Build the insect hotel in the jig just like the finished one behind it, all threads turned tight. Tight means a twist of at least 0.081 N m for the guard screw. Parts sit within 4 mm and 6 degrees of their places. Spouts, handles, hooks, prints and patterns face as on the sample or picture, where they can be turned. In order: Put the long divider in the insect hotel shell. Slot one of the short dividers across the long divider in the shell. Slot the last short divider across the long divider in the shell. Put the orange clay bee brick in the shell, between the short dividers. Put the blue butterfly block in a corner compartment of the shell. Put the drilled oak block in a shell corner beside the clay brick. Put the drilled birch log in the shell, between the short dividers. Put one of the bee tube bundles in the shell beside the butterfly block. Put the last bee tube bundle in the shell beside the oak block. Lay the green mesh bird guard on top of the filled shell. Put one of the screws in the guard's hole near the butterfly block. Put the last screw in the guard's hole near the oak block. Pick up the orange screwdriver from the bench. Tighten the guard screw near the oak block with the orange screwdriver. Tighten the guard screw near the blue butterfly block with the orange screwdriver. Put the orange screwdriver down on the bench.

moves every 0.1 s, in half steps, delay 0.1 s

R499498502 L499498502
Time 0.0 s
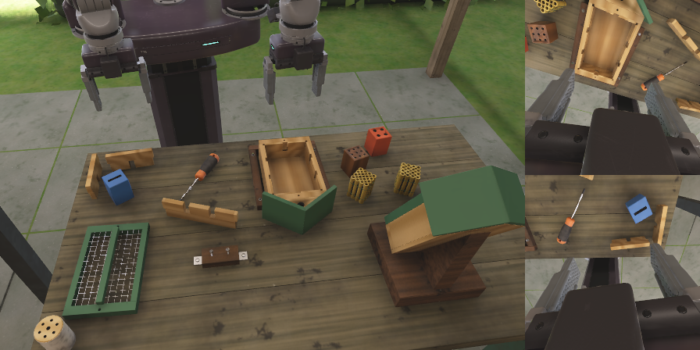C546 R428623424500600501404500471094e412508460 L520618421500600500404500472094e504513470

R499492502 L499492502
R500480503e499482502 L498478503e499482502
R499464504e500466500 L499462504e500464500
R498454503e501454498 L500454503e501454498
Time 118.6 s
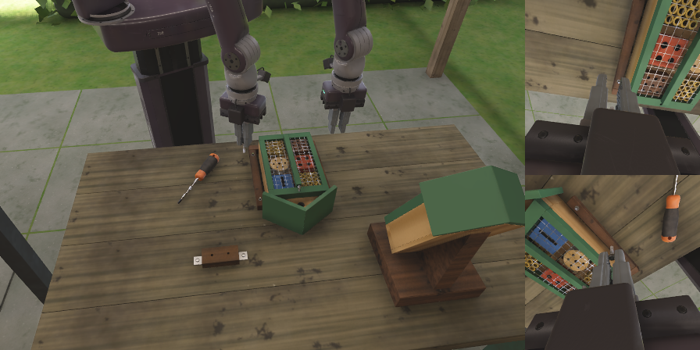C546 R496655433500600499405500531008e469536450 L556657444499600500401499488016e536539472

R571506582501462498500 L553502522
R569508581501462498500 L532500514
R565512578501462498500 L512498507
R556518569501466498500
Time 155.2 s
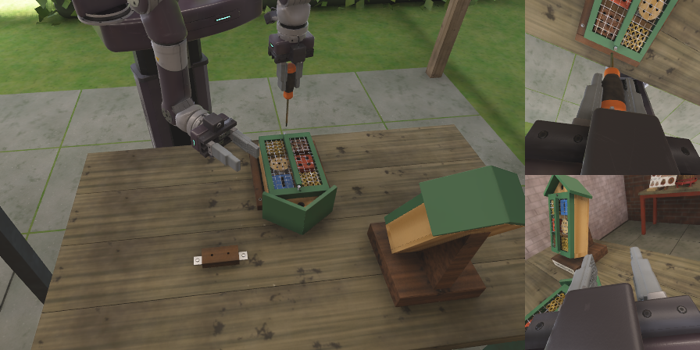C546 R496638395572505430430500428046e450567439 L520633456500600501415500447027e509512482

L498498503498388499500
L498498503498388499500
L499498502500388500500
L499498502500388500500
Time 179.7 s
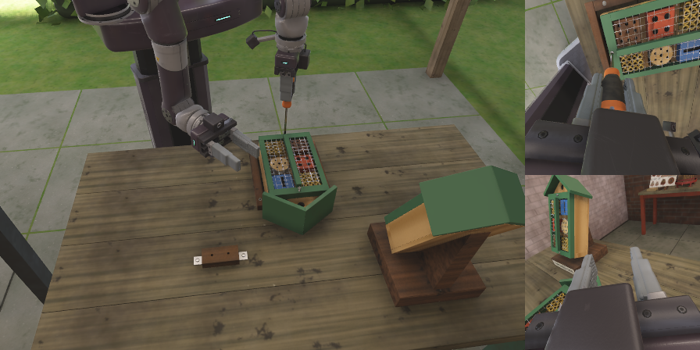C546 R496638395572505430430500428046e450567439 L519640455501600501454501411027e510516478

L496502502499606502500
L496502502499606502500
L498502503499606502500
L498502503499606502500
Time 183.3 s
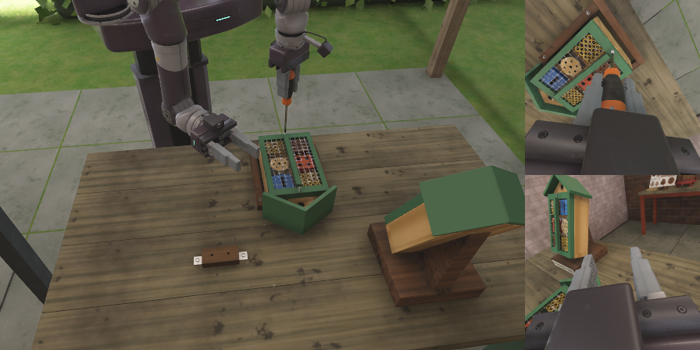C546 R496638395572505430430500428046e450567439 L519638456500600500554500584027e510514480

L497498500500390500500
L497498498501390498500
L497498498501390498500
L497498500500390500500
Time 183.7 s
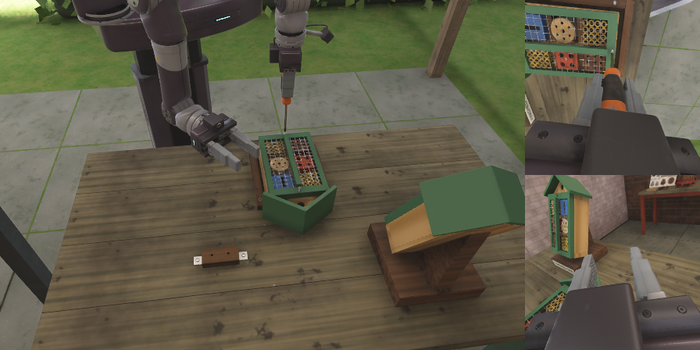C546 R496638395572505430430500428046e450567439 L519638456500600501479500598027e510515479

L500498500500390500500
L500498500500390500500
L498498499501390498500
L498498499501390498500
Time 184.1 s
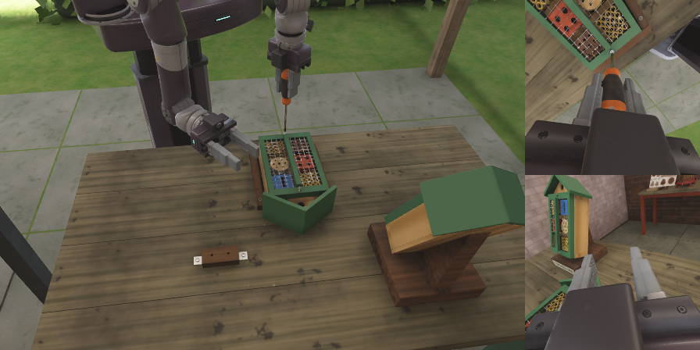C546 R496638395572505430430500428046e450567439 L519638455500600500415500553027e510515479

L499498502498390499500
L499498502498390499500
L500498500500390500500
L500498500500390500500
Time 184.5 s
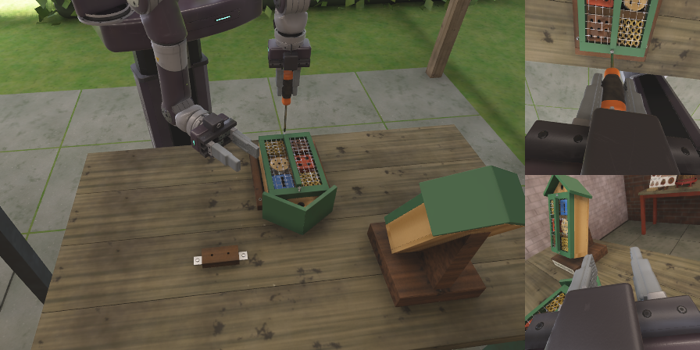C546 R496638395572505430430500428046e450567439 L519638455500600500403500476027e510515479

L502498501500390500500
L500498503500390500500
L500498503500390500500
L500498500501390498500
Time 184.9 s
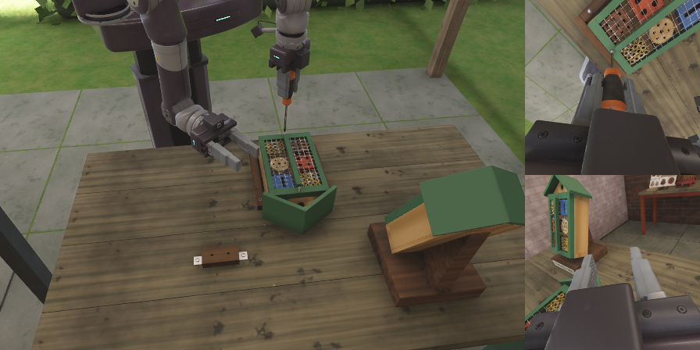C546 R496638395572505430430500428046e450567439 L519638455500600500450500414027e510515479

L500498500501390498500
L499498504498390499500
L500500507498390499500
L501498506500390500500
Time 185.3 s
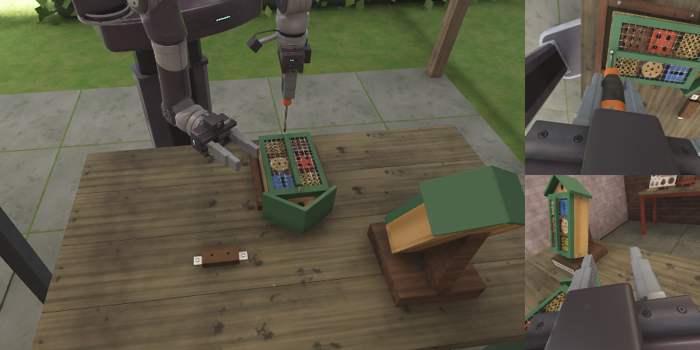C546 R496638395572505430430500428046e450567439 L519638455500600500527500404027e510515479

L500500503500398500500
L498508499501436498500
L497516500501480498500
L498512503498526499500
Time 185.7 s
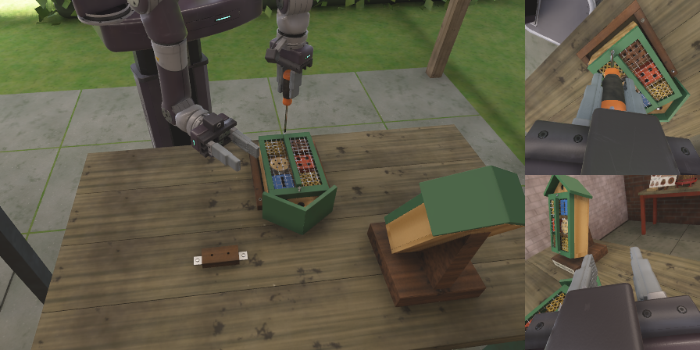C546 R496638395572505430430500428046e450567439 L520639455500600501576501435027e511516478

L499504504497556500500
L497502500500572500500
L499502502500570500500
L497502500500546500500
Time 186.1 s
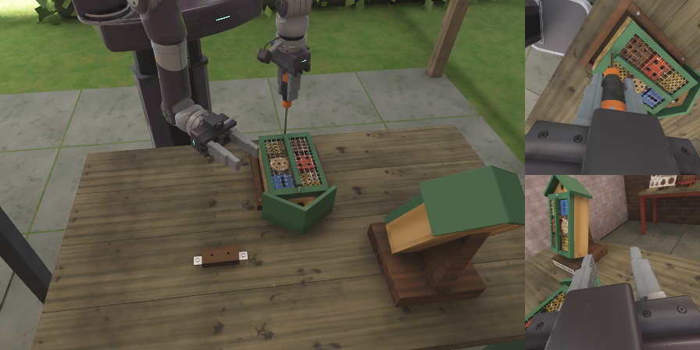C546 R496638395572505430430500428046e450567439 L519640455501600500545500411027e511516478

L499502502
hold
hold
L497502500500546500500
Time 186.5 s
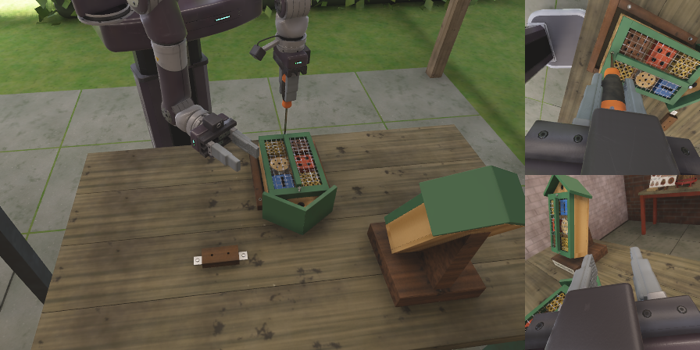C546 R496638395572505430430500428046e450567439 L519640455500600500533500405027e511516478

L497502500500592500500
L499502502499612502500
L499502502499606502500
L497502500500568500500
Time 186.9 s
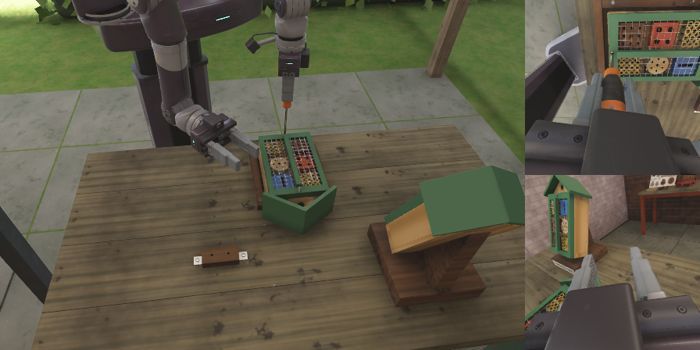C546 R496638395572505430430500428046e450567439 L519640455500600500472500404027e511516478

L496502499501528498500
hold
L500502503499502502500
L500502503
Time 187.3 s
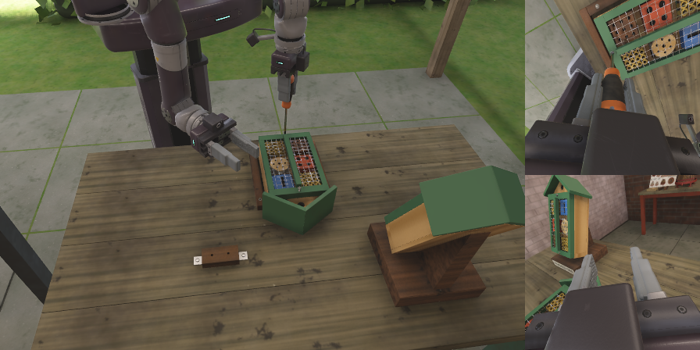C546 R496638395572505430430500428046e450567439 L519640455501600501453501412027e510517477

hold
L500502500500508500500
L497502500500546500500
L497502500500586500500
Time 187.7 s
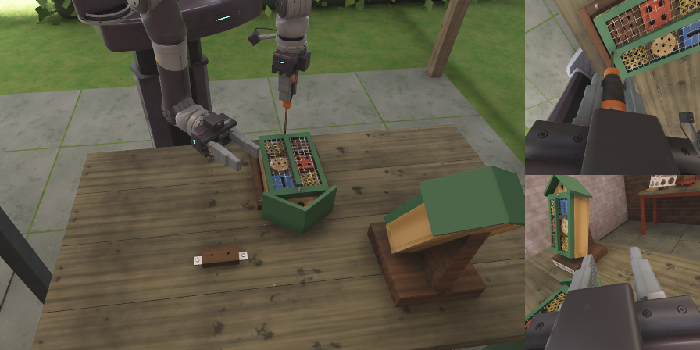C546 R496638395572505430430500428046e450567439 L519640455500600501448500415027e511517477

L495502504498608499500
L498502503499606502500
L496502502500570500500
L497502500500528500500
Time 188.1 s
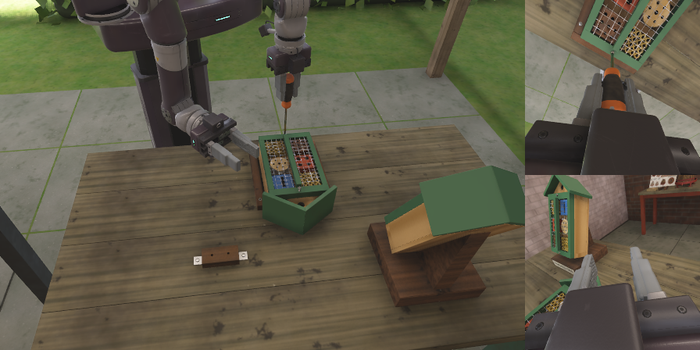C546 R496638395572505430430500428046e450567439 L519640455500600500405500469027e510516477

hold
L499502502
L500502503499508502500
L499502502499546502500
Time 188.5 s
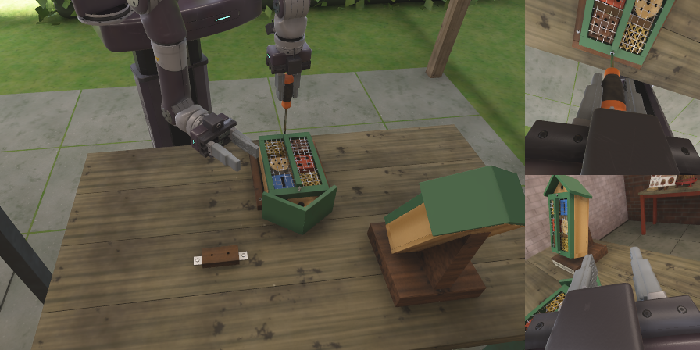C546 R496638395572505430430500428046e450567439 L519640455500600500403500475027e510516477

L496502502500588500500
L496502502500610500500
L496502502500606500500
L499502504499568502500
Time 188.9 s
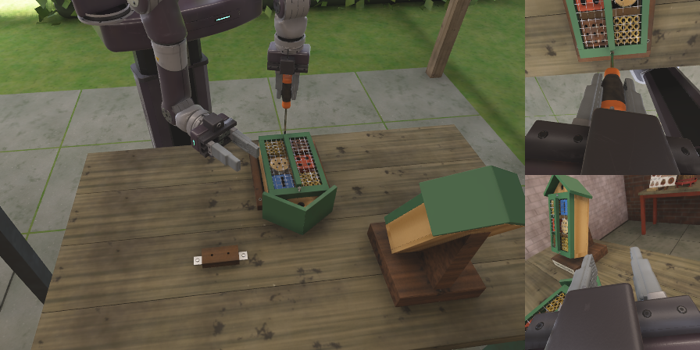C546 R496638395572505430430500428046e450567439 L519640455500600501406500535027e510517477

L500502503499528502500
hold
hold
L496502505498546499500
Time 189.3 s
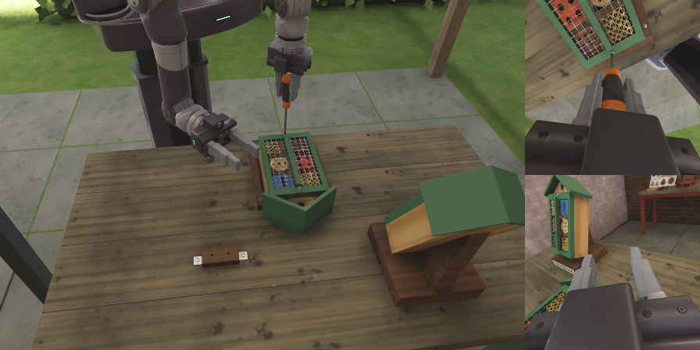C546 R496638395572505430430500428046e450567439 L519640455500600500415499553027e511517477

L496502505498592499500
L498502503500612500500
L499502502502606501500
L498502503500572500500
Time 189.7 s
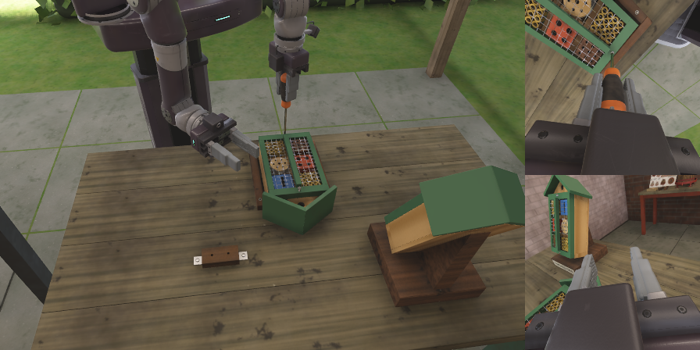C546 R496638395572505430430500428046e450567439 L519640456500600500460500592027e510516478

L498502503500532500500
hold
L499502502
L498502503500506500500
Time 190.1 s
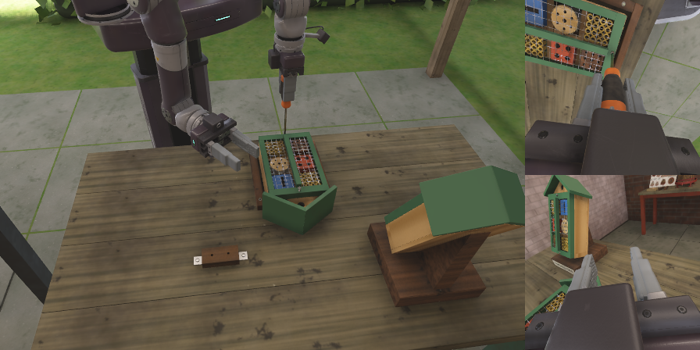C546 R496638395572505430430500428046e450567439 L519640456500600500478500598027e510516478

L499500502500498500500
L499498502500490500500
L499490502500490500500
L498482503
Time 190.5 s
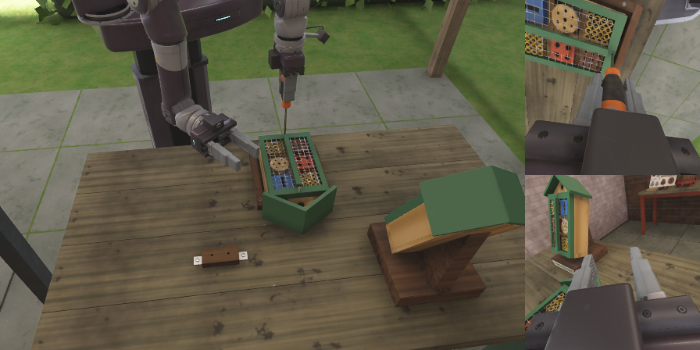C546 R496638395572505430430500428046e450567439 L519640456500600500474500597027e510516478

L498472503
L498468499500498500500
L500468483500490500500
L506474462502482501500
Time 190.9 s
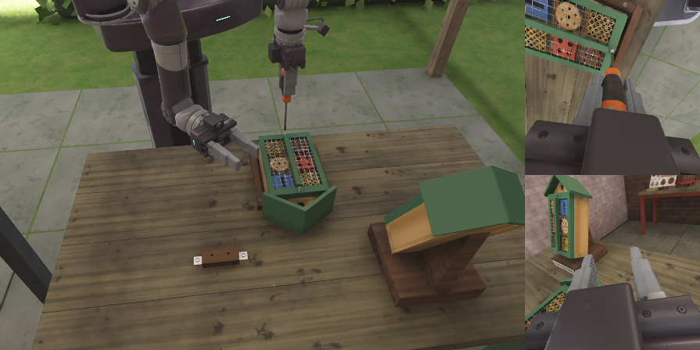C546 R496638395572505430430500428046e450567439 L519634455500600500472500596027e509512481

L507484440500472500500
L509496424500464500500
L511500418500460500500
L511500418497460500500
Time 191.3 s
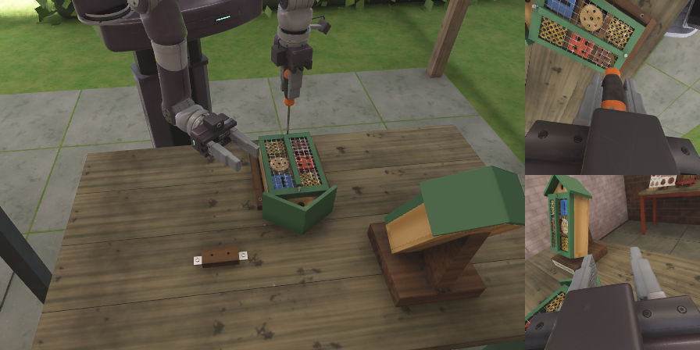C546 R496638395572505430430500428046e451567439 L521632442500600501452499588027e509516475

L509498420497460500500
L508498419498460499500
L509500420498460499500
L509500417498462499500
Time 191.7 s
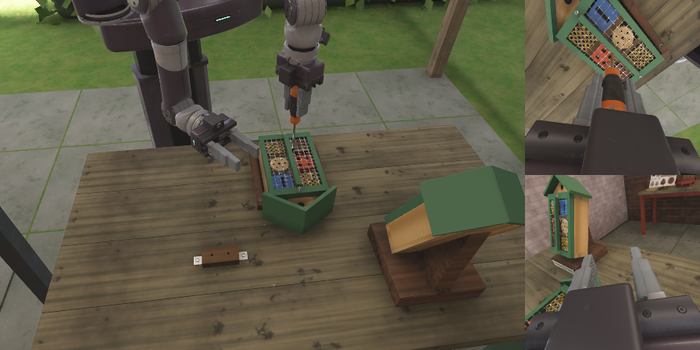C546 R496638395572505430430500428046e451567439 L523632424500600501428499570027e510523467

L511500421497462500500
L510498426497464500500
L508498442497470500500
L504498461498474499500
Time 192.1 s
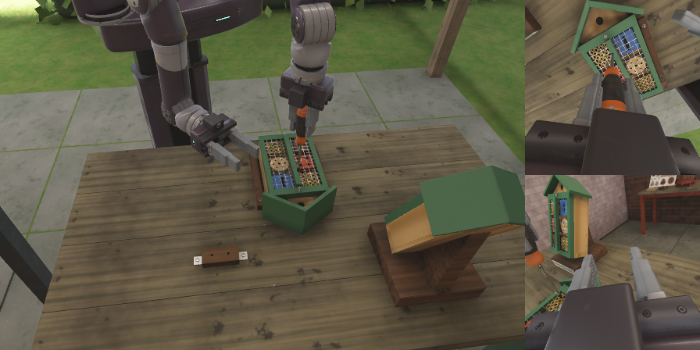C546 R496638395572505430430500428046e451567439 L525633408500600501412499548027e511532460

L500498483498446499500
L501498496500412500500
L500498503500394500500
L500498503500392500500
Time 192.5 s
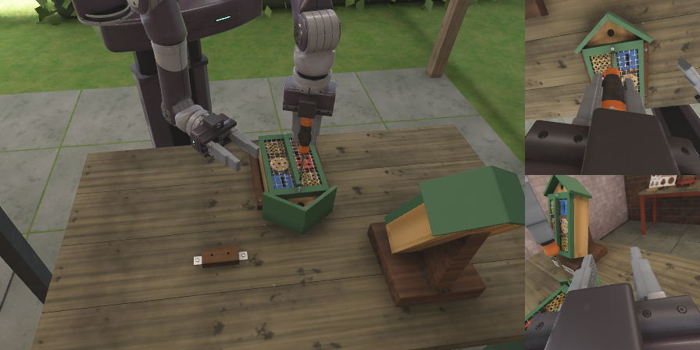C546 R496638395572505430430500428046e450567439 L526633404500600500400500503027e511534458

L498498503500392500500
L499500502502390501500
L498498503500390500500
L499498502501390498500
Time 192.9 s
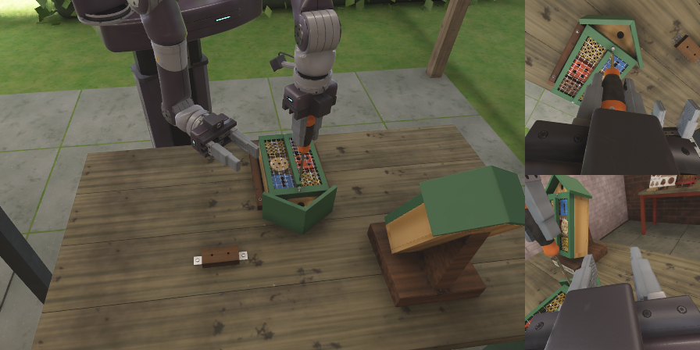C546 R496638395572505430430500428046e450567439 L526633404499600500428500430027e511534458

L499496502501390498500
L499498502500390500500
L500498500500390500500
L500498503500390500500
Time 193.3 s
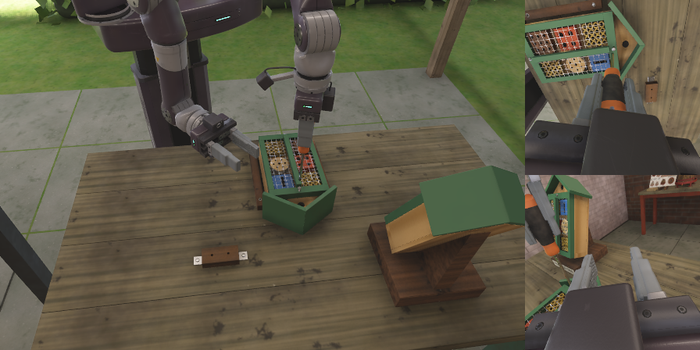C546 R496638395572505430430500428046e450567439 L526633404500600500499500400027e511534458

L500498503500390500500
L500496503500390500500
L499498502501390498500
L499498502501390498500
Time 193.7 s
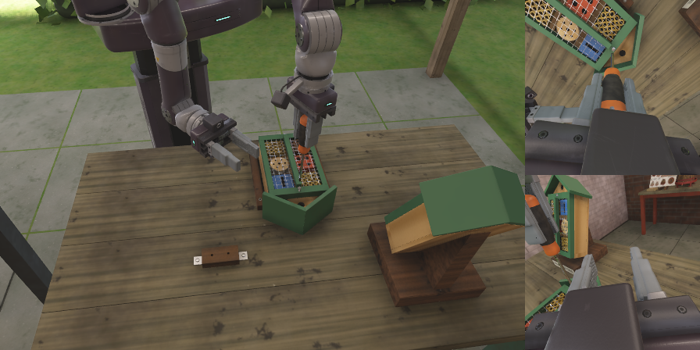C546 R496638395572505430430500428046e450567439 L526633404499600500572501430027e511534458

L498498503500390500500
L499496502500398500500
L499498502501436498500
L499498502501474498500
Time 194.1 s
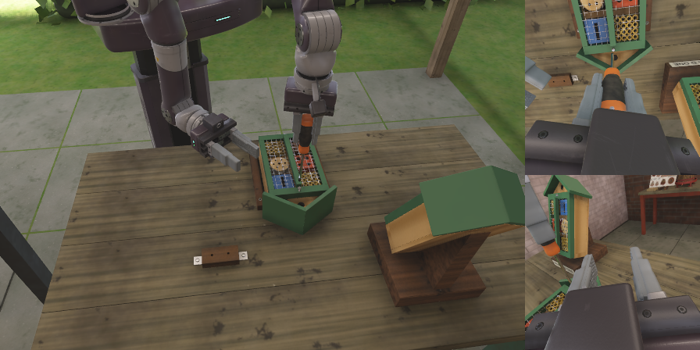C546 R496638395572505430430500428046e450567439 L526633404499600500600501498027e511534458

hold
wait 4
L500498503
hold
hold
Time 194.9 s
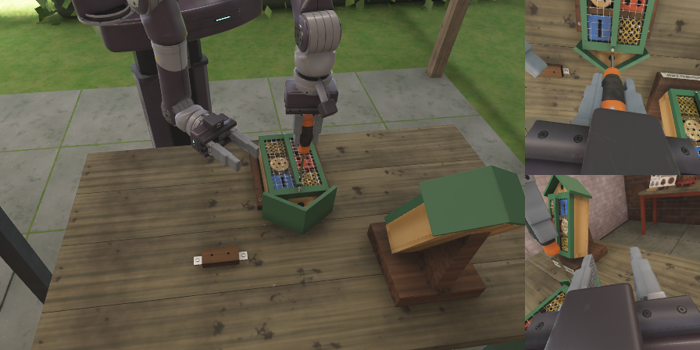C546 R496638395572505430430500428046e450567439 L526633404500600501600500502027e511534458

hold
L499506502
L499514502
L499520502
L500520500
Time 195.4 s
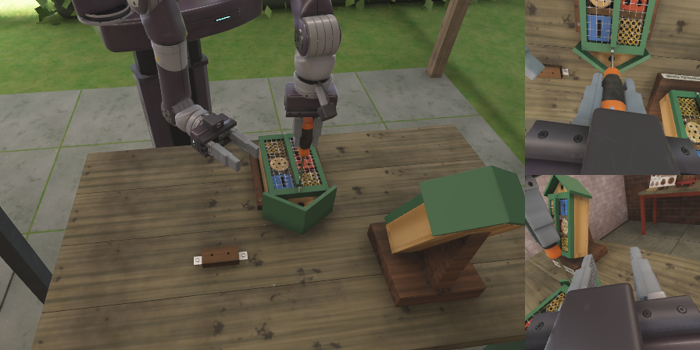C546 R496638395572505430430500428046e450567439 L526636404500600501600500502027e511536457

L500518500
L499514502
L499506502
hold
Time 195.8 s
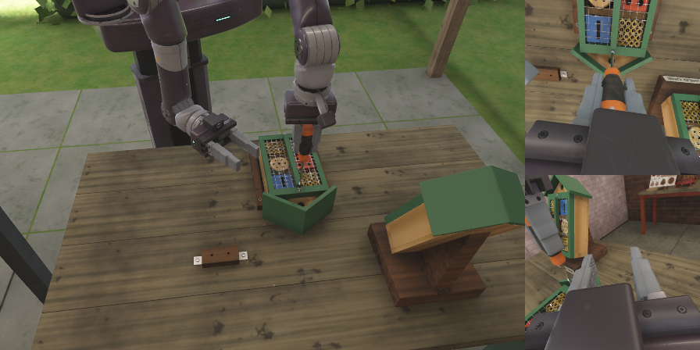C546 R496638395572505430430500428046e450567439 L526639404500600501600500502027e511538456

hold
hold
L499504502
L500504503497506500500
L500506503497542500500
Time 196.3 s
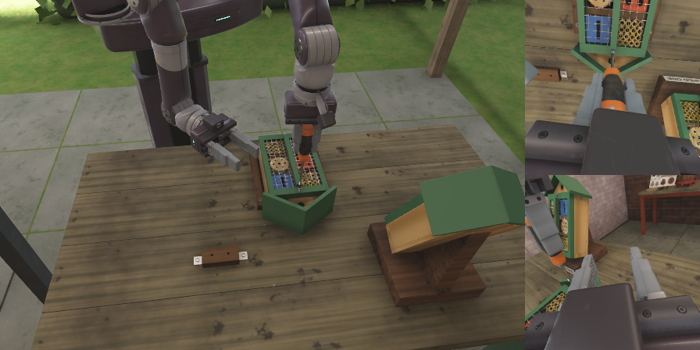C546 R496638395572505430430500428046e450567439 L526639404500600501600500502027e511539457

L500504503497582500500
L497504500498604499500
L498506499500608500500
L500504500499610502500
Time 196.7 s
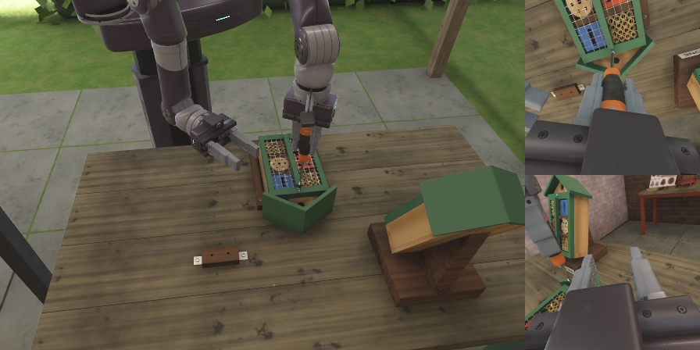C546 R496638395572505430430500428046e450567439 L526639404500600500589500455027e511538457

L500504500499610502500
L499504502497608500500
L499504502497608500500
L498504503497610500500
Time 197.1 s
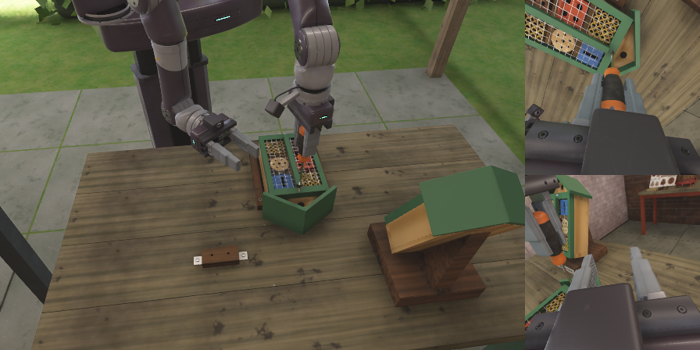C546 R496638395572505430430500428046e450567439 L526639403500600500522500403027e511539456

L500504500499610502500
L497504500500608500500
L496504502498608499500
L498504503497610500500
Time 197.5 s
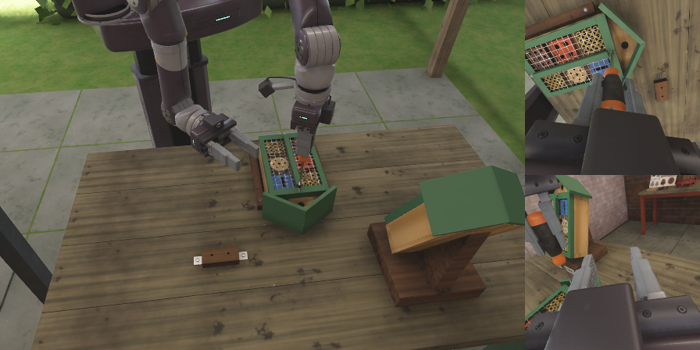C546 R496638395572505430430500428046e450567439 L526639403500600501447501415027e511539456

L499504502499610502500
L500504503499608502500
L497504500500608500500
L498504503498608499500
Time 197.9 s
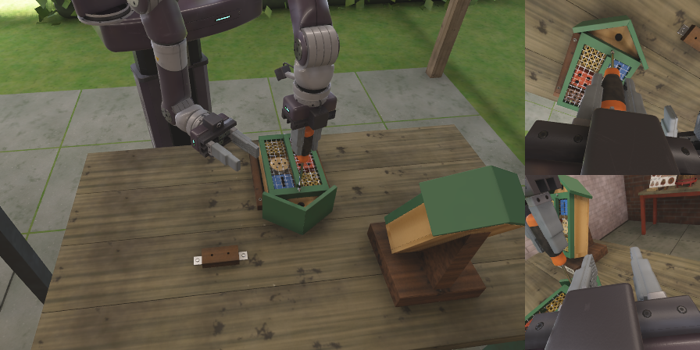C546 R496638395572505430430500428046e450567439 L526639403499600500403499478027e511539456

L499504504497608500500
L499504504497608500500
L498504503498608499500
L498504503498610499500
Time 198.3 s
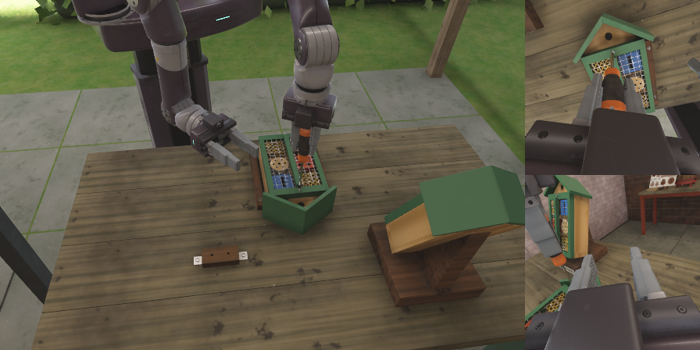C546 R496638395572505430430500428046e450567439 L526639403500600500415500552027e511539457

L500504500500610500500
L500504500500610500500
L500504503497608500500
L500504503497608500500
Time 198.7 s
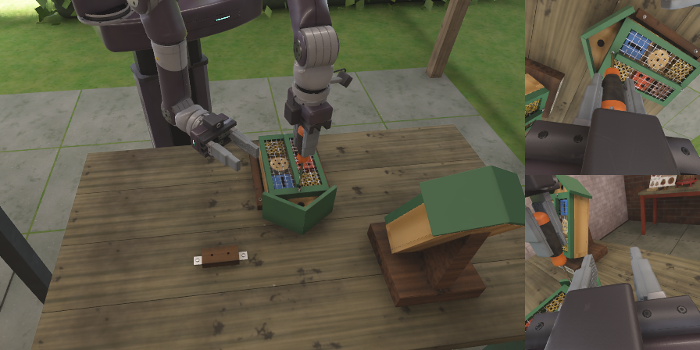C546 R496638395572505430430500428046e450567439 L526639403500600501477499597027e511539456

L500504503497610500500
L500504503497610500500
L500504503497610500500
L500504503497610500500
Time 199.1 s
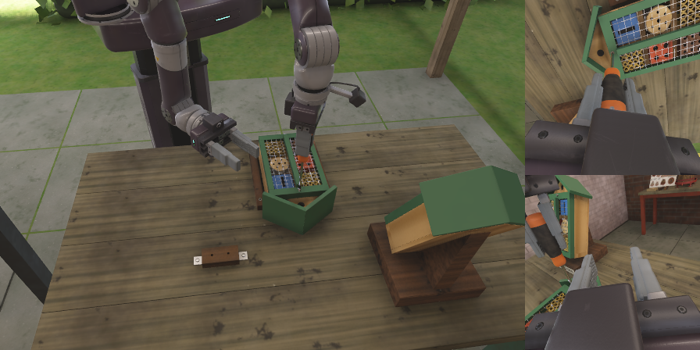C546 R496638395572505430430500428046e450567439 L526639404499600501544500590027e511539457

L499504502498600499500
L499504502498564499500
hold
L502504501499506502500
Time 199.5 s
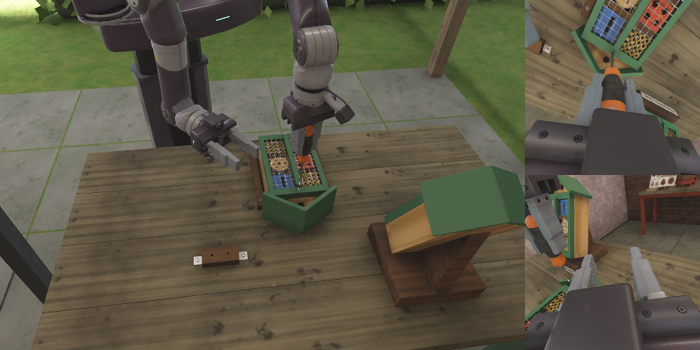C546 R496638395572505430430500428046e450567439 L526639404500600501590500543027e511539457

hold
hold
L499504502498500499500
L499502502
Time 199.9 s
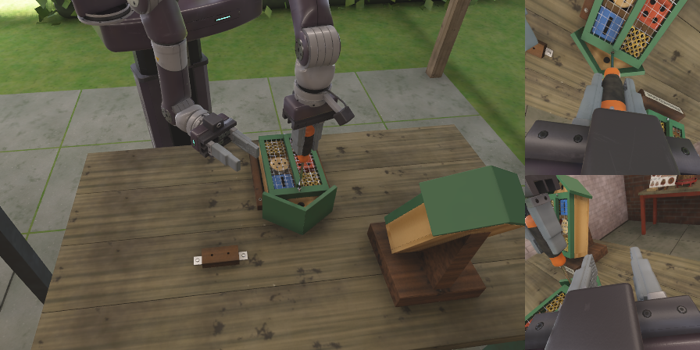C546 R496638395572505430430500428046e450567439 L526639404499600501591500542027e511539457

L498492503498496499500
L496484505498482499500
L498484503500446500500
L500492503502410501500
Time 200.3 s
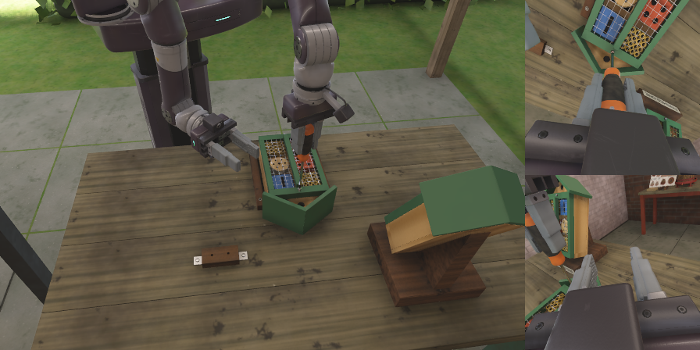C546 R496638395572505430430500428046e450567439 L526638404500600500586500551027e511537458

L499496504500394500500
L497496500501390498500
L496496499501390498500
L496498499501390498500
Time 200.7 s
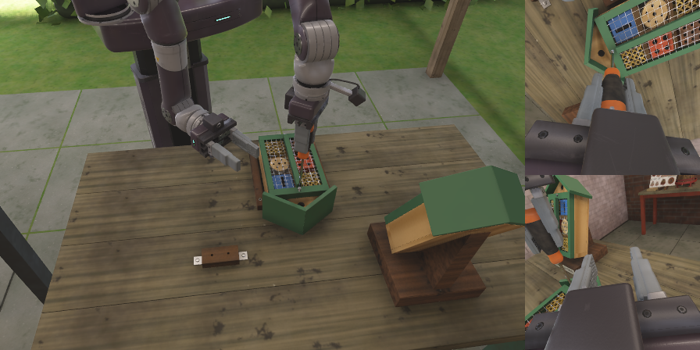C546 R496638395572505430430500428046e450567439 L526637404500600500527500596027e511537457

L499498502500392500500
L499498502500390500500
L500498503500390500500
L499498502500390500500
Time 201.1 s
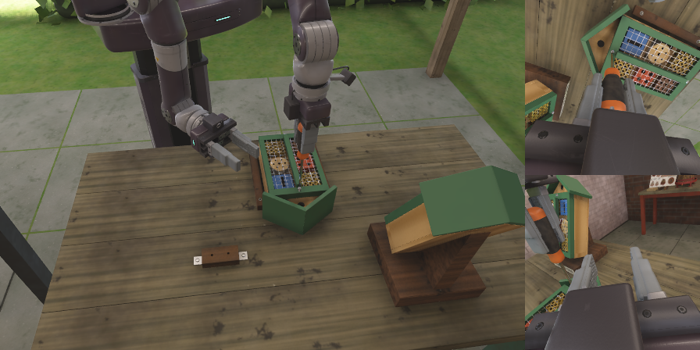C546 R496638395572505430430500428046e450567439 L525637404500600500450500587027e511537457

L499498502500390500500
L502498501502390501500
L502498501502390501500
L498498499501390498500
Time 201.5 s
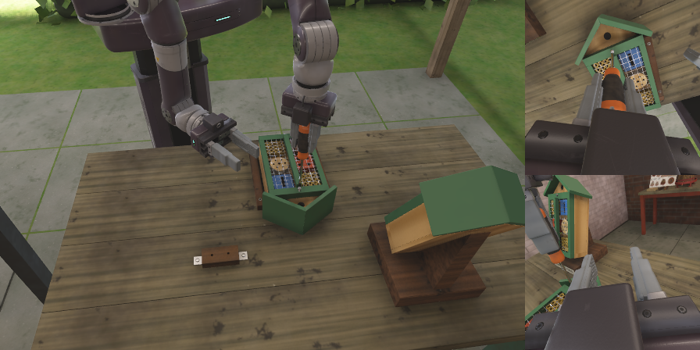C546 R496638395572505430430500428046e450567439 L525637403500600500406500535027e511537457

L499498502501390498500
L500498503500390500500
L500498503500390500500
L500498503500390500500
